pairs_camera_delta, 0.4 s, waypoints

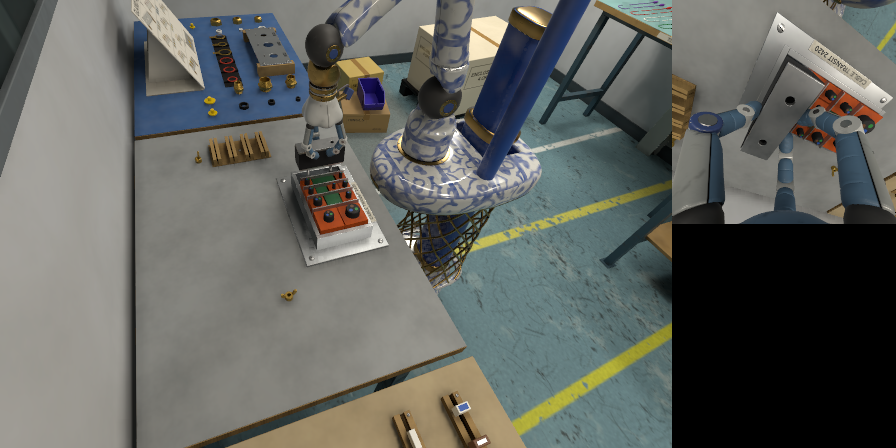R -37 -183 882, -6 63 77, 33 74 -58, 36, tips 0 -36 147, 17 13 144, -17 13 144. Base. Camera 705, 7 -64 -77

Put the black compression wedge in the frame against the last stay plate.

position x=+0 y=+8 z=+7 rotation rx=-0.5 ry=-0.7 rz=+0.5 grip=-15 thumb thumb_x=+0 thumb_y=+29 thumb_z=-12 index index_x=+0 index_y=-18 index_z=-4 middle middle_x=+0 middle_y=-19 middle_z=-5 | base forward=+0 left=+0 turn_left=+0.0
